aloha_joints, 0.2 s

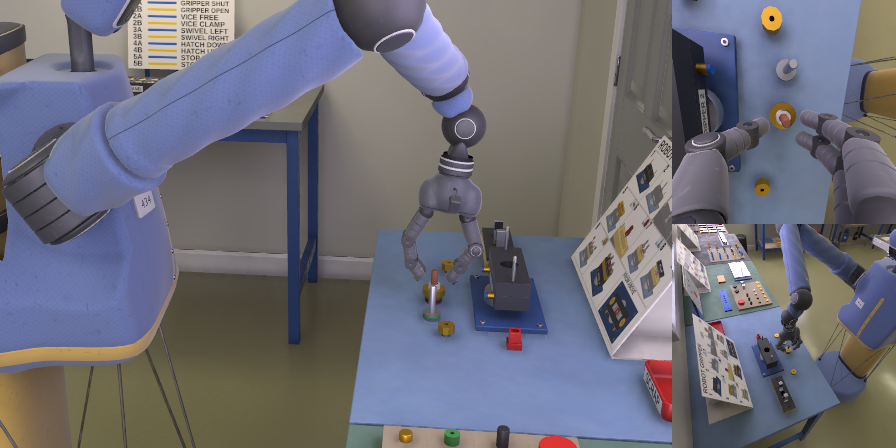R joints 124 16 -119 108 -68 34 1, 668 -19 60, -14 -8 -99, -99 9 13, 36, tips 0 -31 177, 15 30 178, -15 26 177. Torso joints 507. Base. Camera 500 -1492 680, -1 94 -34, 100 1 1
[2.171, 0.285, -2.078, 1.877, -1.195, 0.587, 0.021, 0.24, 0.000, -0.031, 0.177, 0.015, 0.030, 0.178, -0.015, 0.026, 0.177, 0.507, 0.000, 0.000, 0.000]

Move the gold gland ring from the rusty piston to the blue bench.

[2.171, 0.285, -2.078, 1.876, -1.195, 0.587, 0.020, 0.28, 0.000, -0.034, 0.177, 0.015, 0.032, 0.178, -0.015, 0.031, 0.178, 0.507, 0.000, 0.000, 0.000]
